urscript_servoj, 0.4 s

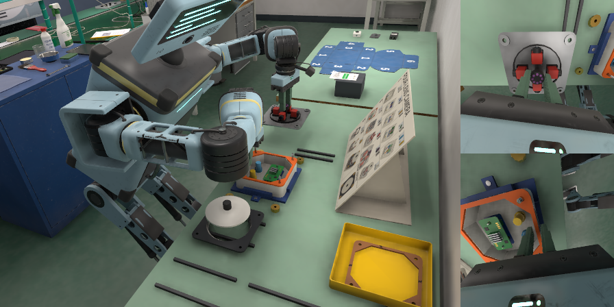R joints 125 12 -94 121 -89 85 24, 337 7 59, 0 0 -100, -100 9 0, 16. L joints 120 63 -74 129 99 -102 49, 399 273 131, 0 0 -100, -30 -95 0, 27. Torso joints 339. Base. Camera 668 -869 700, -33 77 -55, 93 35 -7
servoj([2.1891, 0.2137, -1.6372, 2.1145, -1.5455, 1.4903, 0.4126]) # right
rq_move(219) # right
servoj([2.0977, 1.1009, -1.2980, 2.2475, 1.7194, -1.7745, 0.8501]) # left
rq_move(194) # left
set_torso([0.339])
set_base([0.000, 0.000, 0.0000])

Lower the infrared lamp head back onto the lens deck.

servoj([2.2109, 0.2125, -1.6120, 2.1125, -1.5102, 1.5100, 0.4109]) # right
servoj([2.0998, 1.0949, -1.2968, 2.2478, 1.7218, -1.7763, 0.8567]) # left
rq_move(254) # left
